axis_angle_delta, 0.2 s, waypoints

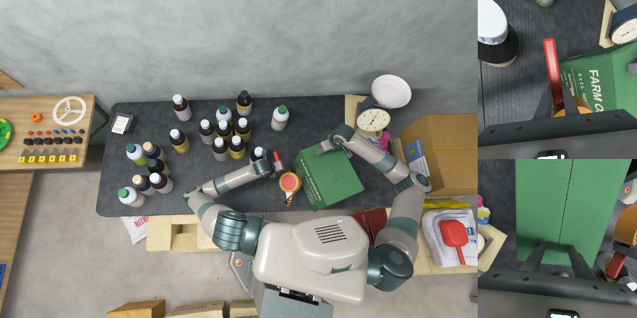R 594 -120 1007, 6 4 -100, -55 83 0, 59. L 472 70 919, 31 -45 -84, 36 -76 54, 22. Base. Camera 34 193 2279, 31 9 -95, 23 -97 -2

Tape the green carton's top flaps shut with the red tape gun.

right position: -0.1 0.0 -0.9; rotation: 0.97 -0.25 0.03 0.2; gripper: 5.8
left position: -2.0 -2.5 3.9; rotation: -0.69 -0.67 -0.29 13.6; gripper: 0.0
base: 0.0 0.0 0.0
